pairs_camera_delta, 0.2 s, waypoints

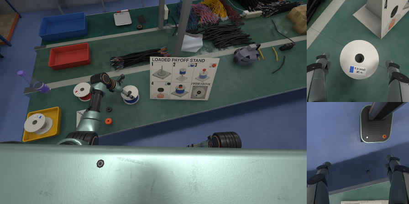R 253 245 659, 0 45 89, -100 -2 1, 126, tips 0 -75 146, 12 74 147, -12 74 147. L -179 -79 861, 36 12 92, 64 68 -34, 126, tips 0 75 145, 12 -74 147, -12 -74 147. Base. Camera 842, 0 -45 -89

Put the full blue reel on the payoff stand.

R: position x=+0 y=+0 z=+0 rotation rx=+0.1 ry=+0.1 rz=+0.0 | L: position x=+6 y=-1 z=+4 rotation rx=+0.0 ry=+0.3 rz=+0.5 index index_x=+0 index_y=+0 index_z=+0 middle middle_x=+0 middle_y=-1 middle_z=+0 | base forward=+0 left=+0 turn_left=+0.0
